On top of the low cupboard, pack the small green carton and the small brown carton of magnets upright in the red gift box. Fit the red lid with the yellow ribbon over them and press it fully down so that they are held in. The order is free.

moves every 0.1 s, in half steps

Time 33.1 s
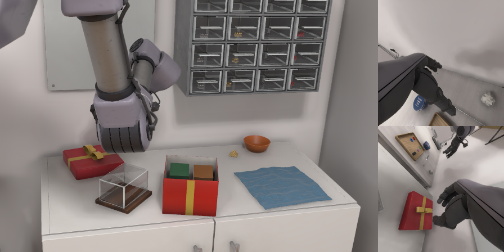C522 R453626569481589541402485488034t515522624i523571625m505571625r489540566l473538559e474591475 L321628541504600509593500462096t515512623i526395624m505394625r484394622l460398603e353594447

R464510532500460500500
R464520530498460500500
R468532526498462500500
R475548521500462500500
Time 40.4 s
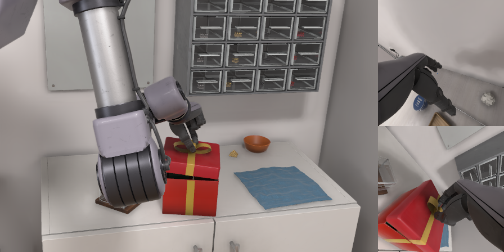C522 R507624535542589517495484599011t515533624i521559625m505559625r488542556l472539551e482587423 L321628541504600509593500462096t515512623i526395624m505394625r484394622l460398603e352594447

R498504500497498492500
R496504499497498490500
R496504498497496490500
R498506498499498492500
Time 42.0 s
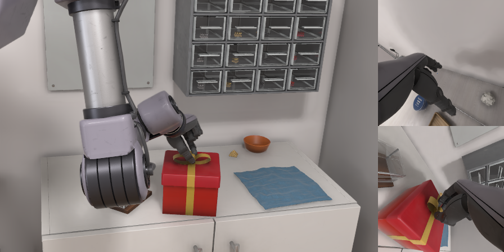C522 R507632534549586516492486599011t515533624i521559625m505559625r488542556l472539551e476589423 L321628541504600509593500462096t515512623i526395624m505394625r484394622l460398603e352594448

R500514500
R500514500
R500512500
R500512500
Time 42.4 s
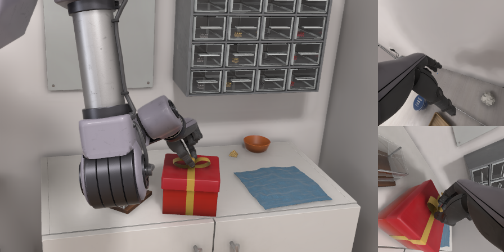C522 R507634534549586516492486599011t515533624i521559625m505559624r488542556l472539551e475589424 L321628541504600509593500462096t515512623i526395624m505394625r484394622l460398603e352594448

R500516500
R498516498
R499516496
hold
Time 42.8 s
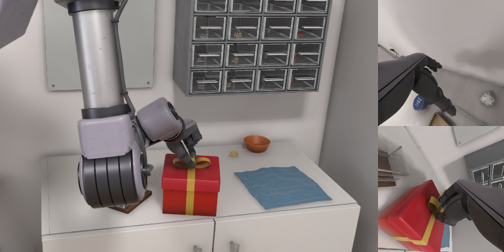C522 R507635535549586517491486599011t513533624i521559625m505559624r488542556l472539551e475589424 L322628541504600509593500462096t515512623i526395624m505394625r484394622l460398603e352594447

hold
hold
R500504498t503512497i499493498m500496499
R500498500t501502500i500499500m500499500
R502498500t500499500i500501500m500500499
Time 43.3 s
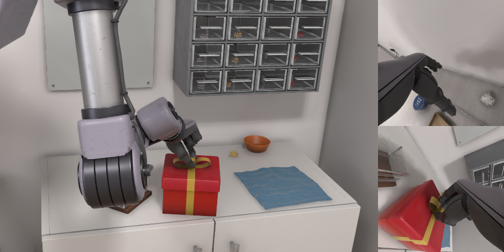C522 R507635535549586516492486599012t513533624i522560626m505560625r488542556l472539551e475589424 L322628541504600509593500462096t515512623i526395624m505394625r484394622l460398603e352594447

Rm500500499
Rt500500499m500501500
Rt500499500i500501500m500501500
Rt500496500i500504500m500504500
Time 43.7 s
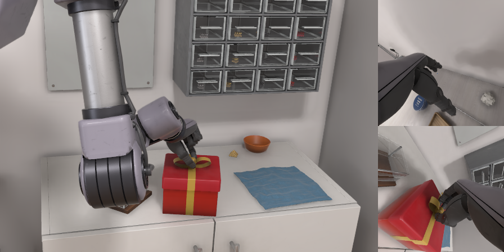C522 R507635535548586516492486599016t513531624i522561626m505562625r488542556l472539551e475589424 L321628541504600509593500462096t515512623i526395624m505394625r484394622l460398603e352594448

R500496500t501492500i501509499m500508500r500499504l500499503
R500480500t502490501i501511500m500511501r500499505l500499504
R498462498t502489500i501512500m500511500r500499505l500499506
R499440490t501490500i501510500m500510500r500499505l500499505
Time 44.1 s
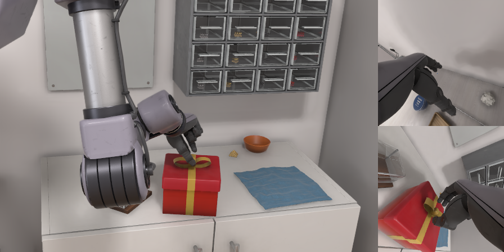C522 R507630534548586516492486599041t515519624i523575625m505574625r489541561l473538556e476589423 L321628541504600509593500462096t515512623i526395624m505394625r484394622l460398603e352594448

R499426480t500494500r500499505l500499504
R499422464
R498430451
R498442449
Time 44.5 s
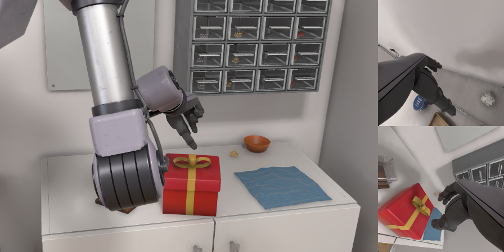C522 R507615526548586516491486599050t515514624i523579625m505579625r489540566l473537559e481585416 L321628541504600509593499462096t515512623i526395624m505394625r484394622l460398603e352594448

R497454459
R499474478
R499492492
hold
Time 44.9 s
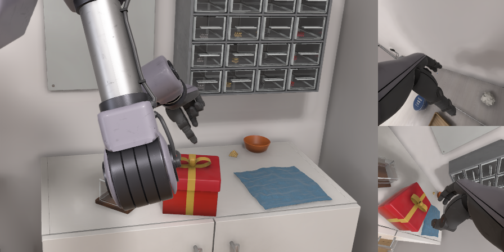C522 R506610522548586516492486599050t515514624i523579625m505579625r489540566l473537559e486580411 L321628541504600509593500462096t515512623i526395624m505394625r484394622l460398603e352594448

hold
hold
hold
R502500500
hold
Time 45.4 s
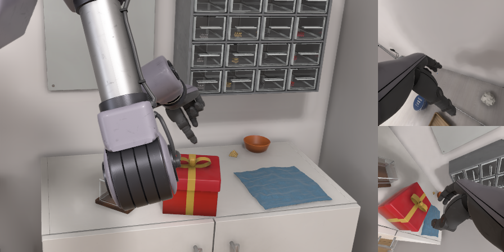C522 R506610522549586516492486599050t515514624i523579625m505579625r489540566l473537559e486580411 L321628541504600509593500462096t515512623i526395624m505394625r484394622l460398603e352594448

R502502500
hold
R500500500
hold
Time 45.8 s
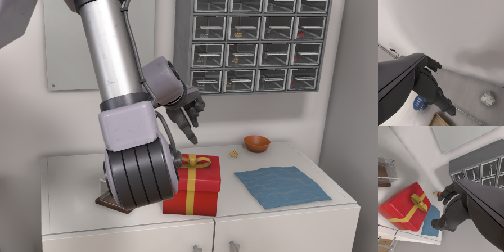C522 R507610522549586516492486599050t515514624i523579625m505579625r489540566l473537559e486580411 L321628541504600509593500462096t515512623i526395624m505394625r484394622l460398603e352594448

hold
hold
hold
hold
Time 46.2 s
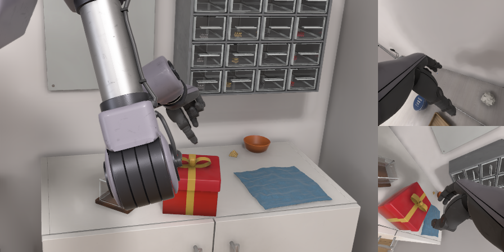C522 R507610522549586516492486599050t515514624i523579625m505579625r489540566l473537559e487580411 L321628541504600509593500462096t515512623i526395624m505394625r484394622l460398603e352594448

hold
hold
hold
hold
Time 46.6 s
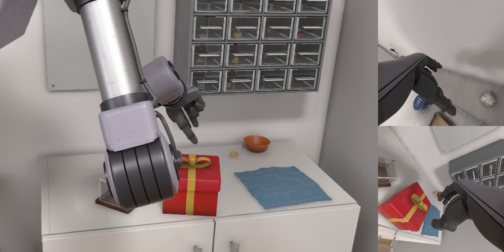C522 R507610522549586516492486599050t515514624i523579625m505579625r489540566l473537559e487580411 L321628541504600509593500462096t515512623i526395624m505394625r484394622l460398603e352594448

done
